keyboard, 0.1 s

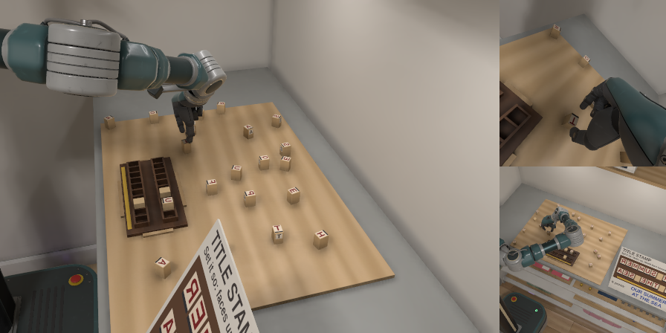R -150 580 958, 0 100 0, -45 0 89, 21, tips 15 22 124, 15 72 126, 6 43 74, -10 41 66, -21 39 60. Base. Camera 643, 1 58 82, 100 -1 0

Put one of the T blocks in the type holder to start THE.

> f3 x1
